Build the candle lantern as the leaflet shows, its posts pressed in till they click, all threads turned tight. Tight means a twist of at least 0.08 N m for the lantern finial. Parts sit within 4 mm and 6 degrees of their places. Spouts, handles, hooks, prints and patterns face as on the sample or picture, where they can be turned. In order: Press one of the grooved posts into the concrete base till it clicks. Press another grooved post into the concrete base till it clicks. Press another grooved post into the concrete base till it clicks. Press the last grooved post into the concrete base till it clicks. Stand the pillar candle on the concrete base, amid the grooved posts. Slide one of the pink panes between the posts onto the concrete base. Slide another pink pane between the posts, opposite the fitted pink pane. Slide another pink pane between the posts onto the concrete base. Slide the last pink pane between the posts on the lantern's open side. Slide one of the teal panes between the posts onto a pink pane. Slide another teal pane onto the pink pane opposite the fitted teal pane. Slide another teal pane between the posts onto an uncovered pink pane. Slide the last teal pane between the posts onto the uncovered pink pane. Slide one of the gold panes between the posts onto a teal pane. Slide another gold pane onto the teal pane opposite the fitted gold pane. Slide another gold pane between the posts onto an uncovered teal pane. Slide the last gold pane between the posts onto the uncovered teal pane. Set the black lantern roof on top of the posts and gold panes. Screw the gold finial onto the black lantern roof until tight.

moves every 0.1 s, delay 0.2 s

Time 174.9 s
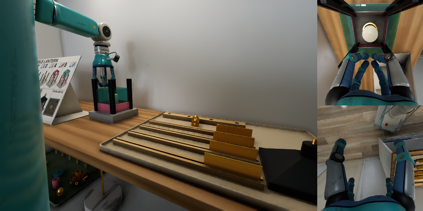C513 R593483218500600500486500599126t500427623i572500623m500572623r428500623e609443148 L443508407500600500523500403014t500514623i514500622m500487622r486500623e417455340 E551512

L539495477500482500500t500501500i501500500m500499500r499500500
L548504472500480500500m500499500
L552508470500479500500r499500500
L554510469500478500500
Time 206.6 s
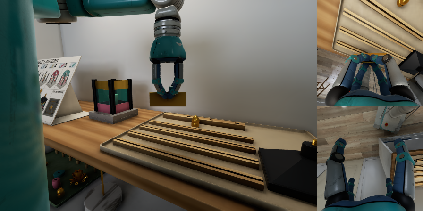C513 R593483218500600500486500599126t500427623i572500623m500572623r428500623e609443148 L506510335502600503571497570003t500509622i508500622m500492622r492500623e436454347 E551512

L461480545501483499500
L461481544501483499500
L460481545501483499500
L460481544501483499500
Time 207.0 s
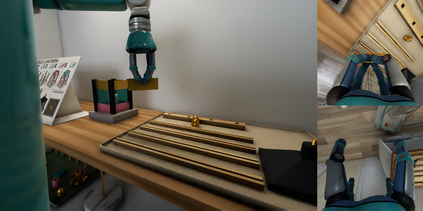C513 R593483218500600500486500599126t500427623i572500623m500572623r428500623e609443148 L489502356502600504551495586003t500509622i508500622m500492622r492500623e418452340 E551512

L461481544501484499500
L461480545501484499500
L462481544501483498500
L461481544501483498500
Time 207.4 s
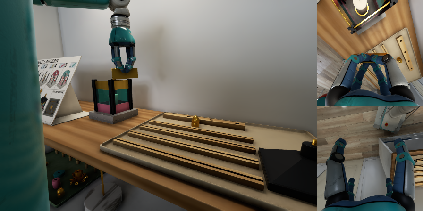C513 R593483218500600500486500599126t500427623i572500623m500572623r428500623e609443148 L472494376503600506528494596003t500509622i508500622m500492622r492500623e410451334 E551512

L460481545501483499500
L461484544501483499500
L464488542500483498500
L472500532500484498500
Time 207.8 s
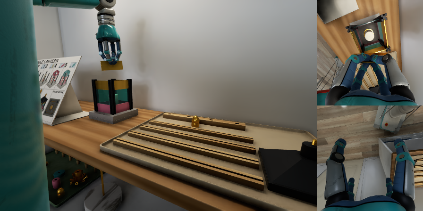C513 R593483218500600500486500599126t500427623i572500623m500572623r428500623e609443148 L455486396504600507502493600003t500509622i508500622m500492622r492500623e411451335 E551512

L482513520501486499500
L490516509501491500500
L496513501501496500500
L498510497
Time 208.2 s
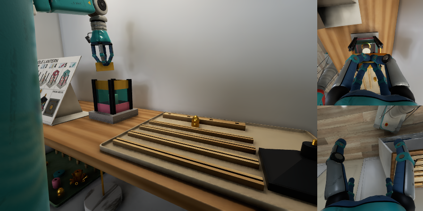C513 R593483218500600500486500599126t500427623i572500623m500572623r428500623e609443148 L444488408505600508479493598003t500509622i508500622m500492622r492500623e416453339 E551512

L497509495i486501491m500514492r515501491
L498505496
hold
hold
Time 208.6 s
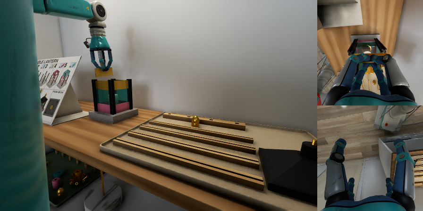C513 R593483218500600500486500599126t500427623i572500623m500572623r428500623e609443148 L443493407505599509478492597003t500509622i508500622m500492622r492500623e413453337 E551512

hold
hold
L500498500
L500497500
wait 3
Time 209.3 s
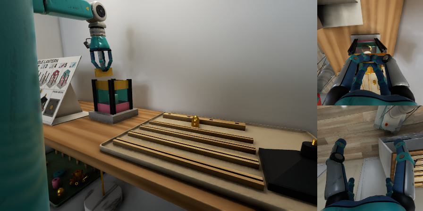C513 R593483218500600500486500599126t500427623i572500623m500572623r428500623e609443148 L443493407505599509478492597003t500509622i508500622m500492622r492500623e413453337 E551512

L499503498i486501492r515501491
L499506497i486501492r515501491
L498506496i486501492r515501491
L498506496i486501492r515501491
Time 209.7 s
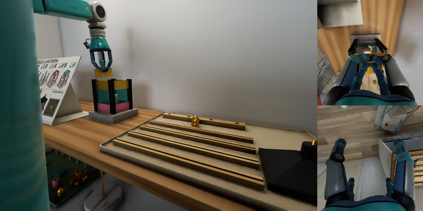C513 R593483218500600500486500599126t500427623i572500623m500572623r428500623e609443148 L443494407505599509478492597003t500509622i508500622m500492622r492500623e413453336 E551512

L498505498498500500500i486501492r515501491
L499505500496500501500i486501492r515501491
L500506501495500501500i486501491r515501491
L500507502495500502500i486501491r515501491
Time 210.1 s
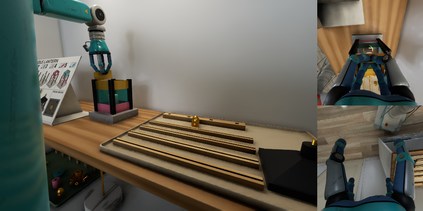C513 R593483218500600500486500599126t500427623i572500623m500572623r428500623e609443148 L443497406505600507478494597003t500509622i508500622m500492622r492500623e412453336 E551512

L500510502496500503500i486501491r515501491
L501514501497500504500i486501492r515502491
L500514500i486502492r515502491
L499511500i486502492r515502491
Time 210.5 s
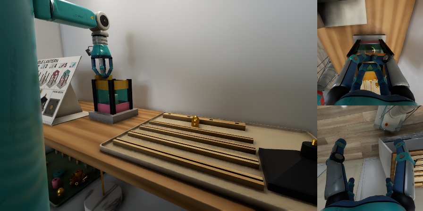C513 R593483218500600500486500599126t500427623i572500623m500572623r428500623e609443148 L443501407501600500478500597003t500509622i508500622m500492622r492500623e416455339 E551512

L499505500500500500500i486502491r515502491
Li486502491m500513493r515502491
Li486502491r515502491
L499499499i486502492r515502491
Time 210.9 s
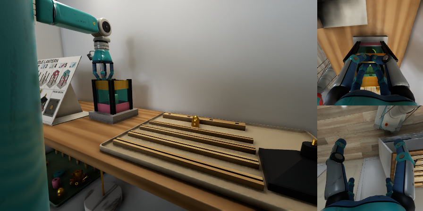C513 R593483218500600500486500599126t500427623i572500623m500572623r428500623e609443148 L443506407499600499478500597003t500509622i508500622m500492622r492500623e417456340 E551512

Li486502491r515502491
Lt500493496i489501493m500510494r512501493
Lt500498499i496500498m500504498r504500498
L499500500t500501500i501500500m500499500r499500500
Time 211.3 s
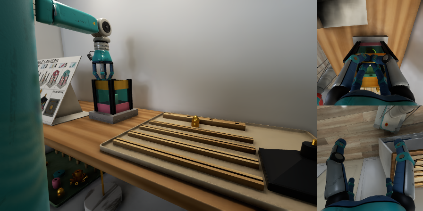C513 R593483218500600500486500599126t500427623i572500623m500572623r428500623e609443148 L443506407499600499478500597003t500509622i508500622m500492622r492500623e416456340 E551512

L499499500t500502500i502500500m500498500r498500500
L500496500t500503500i503500500m500497500r497500500
L500487500
L501476498t500502500m500498500r498500500
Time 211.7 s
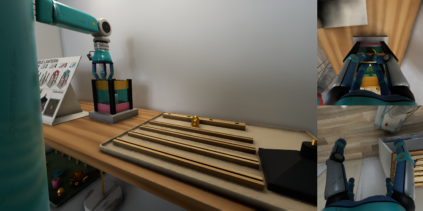C513 R593483218500600500486500599126t500427623i572500623m500572623r428500623e609443148 L443506407499600499478500597007t500511622i510500622m500490623r490500623e416456340 E551512

L509466491
L521463482t500503500i504500500m500495500r495500500
L535476470500499500500t500512500i513500500m500487500r486500500
L545493462t500517501i518500501m500482501r482500501
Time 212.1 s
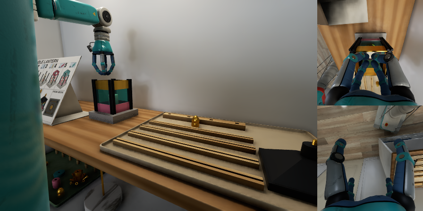C513 R593483218500600500486500599126t500427623i572500623m500572623r428500623e609443148 L446495404499600500478500597011t500513622i512500622m500488623r488500623e417455340 E551512

L548504459r485500501
L549509459r491500500
L550511458t500503500m500496500
L549511458499499499500
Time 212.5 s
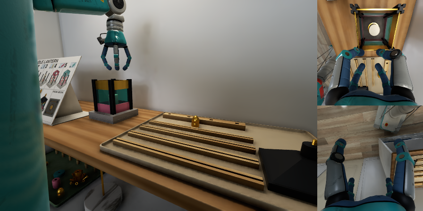C513 R593483218500600500486500599126t500427623i572500623m500572623r428500623e609443148 L466493388499600500477500597043t500529623i528500623m500472624r472500624e415453338 E551512

L549511458
L549510459e524502513
L550510459
L550510458500499500500
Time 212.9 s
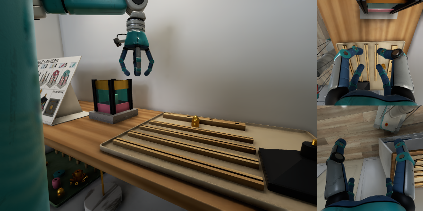C513 R593483218500600500486500599126t500427623i572500623m500572623r428500623e609443148 L487498369499600500476500597047t500531623i531500623m500470623r470500623e420454341 E551512

L548511459
L549511459
L549511458
L549510458500499499500e551505507
